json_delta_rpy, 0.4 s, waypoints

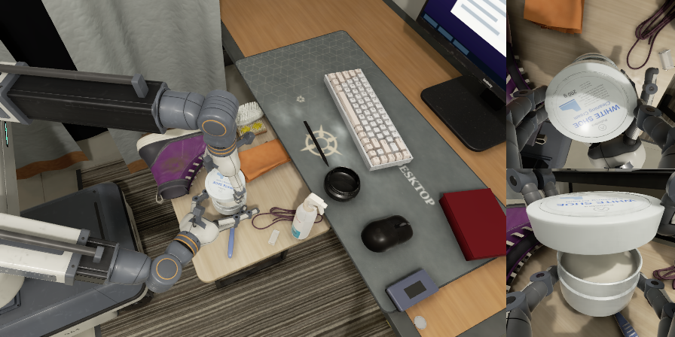R 589 -224 618, 76 59 -28, 63 -78 7, 97, tips 0 -41 149, 12 92 137, -12 54 148. L 600 -218 688, -1 0 -100, 22 -98 0, 86, tips 0 52 146, 12 -51 147, -12 -51 147. Camera 489 -602 1394, 23 47 -85, 91 -41 2

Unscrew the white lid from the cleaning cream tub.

{"right": {"position": {"x": 72.2, "y": -7.7, "z": -5.0}, "rotation": {"roll": -0.7, "pitch": 1.0, "yaw": -13.2}, "grip": 0.65, "thumb": {"thumb_x": 0.0, "thumb_y": 23.6, "thumb_z": -4.1}, "index": {"index_x": 0.0, "index_y": -0.4, "index_z": 0.7}, "middle": {"middle_x": 0.0, "middle_y": -31.8, "middle_z": -1.5}}, "left": {"position": {"x": -21.4, "y": 15.1, "z": 66.5}, "rotation": {"roll": 0.1, "pitch": 0.0, "yaw": 0.0}, "grip": 0.57, "thumb": {"thumb_x": 0.0, "thumb_y": -38.2, "thumb_z": -5.9}, "index": {"index_x": 0.0, "index_y": 31.5, "index_z": -3.1}, "middle": {"middle_x": 0.0, "middle_y": 31.8, "middle_z": -3.2}}}
